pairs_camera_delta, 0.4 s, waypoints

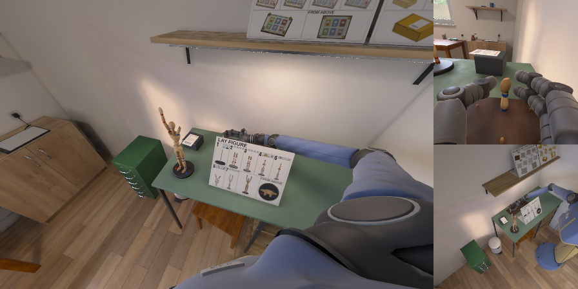R 57 -52 1059, -94 -7 33, 29 -66 69, 30, tips 0 -27 177, 15 25 178, -15 25 178. Base. Head -22 44. Camera 780, 0 -72 -69

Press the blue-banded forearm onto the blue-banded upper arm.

position x=+0 y=+29 z=+26 rotation rx=-0.1 ry=+1.2 rz=+1.1 grip=+1 thumb thumb_x=+0 thumb_y=+0 thumb_z=+0 index index_x=+0 index_y=+0 index_z=+0 middle middle_x=+0 middle_y=+1 middle_z=+0 | base forward=+0 left=+0 turn_left=+0.0
